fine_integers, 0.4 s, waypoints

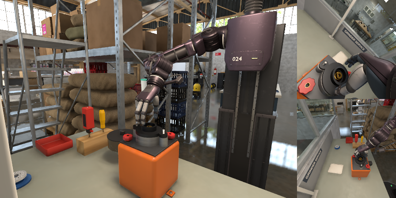R 492 -220 243, 0 0 -100, 100 1 0, 66, tips 13 0 104, 20 79 105, 5 79 105, -8 34 56, -18 33 50. Base. Camera 907 103 409, -77 -61 -18, -62 79 0
49206,-21997,24299,22069,22307,-29,6625,1253,-27,10445,1973,7856,10522,506,7861,10525,-807,3364,5602,-1763,3312,4968,0,0,0

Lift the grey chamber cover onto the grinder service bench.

49111,-22053,21770,22136,22371,-102,6640,1260,-20,10447,1966,7900,10484,503,7879,10526,-810,3355,5594,-1743,3314,4979,26,-11,6
